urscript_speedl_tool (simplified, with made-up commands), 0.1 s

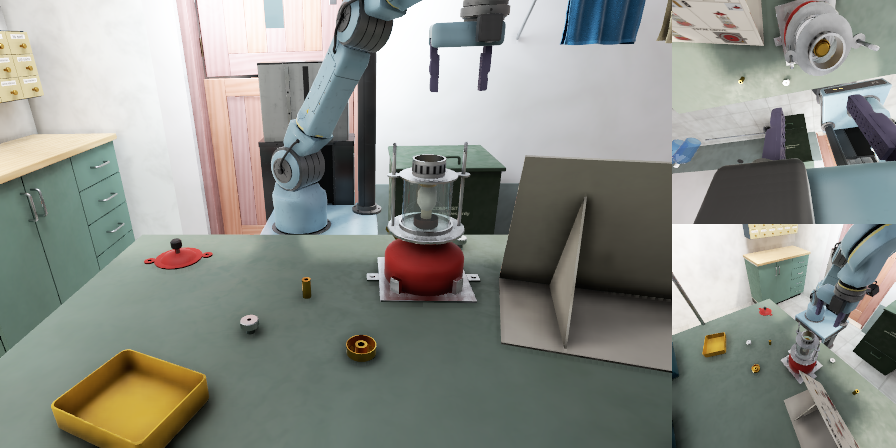R 221 63 709, 1 100 -1, -100 1 6, 63. Base. Camera 405, -1 39 92, 100 3 0

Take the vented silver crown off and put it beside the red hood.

speedl(in_tool([0.035, 0.092, 0.139, 0.00, 0.00, 0.00]), a=5)
rq_move(33)
set_base([0.000, 0.000, 0.00])
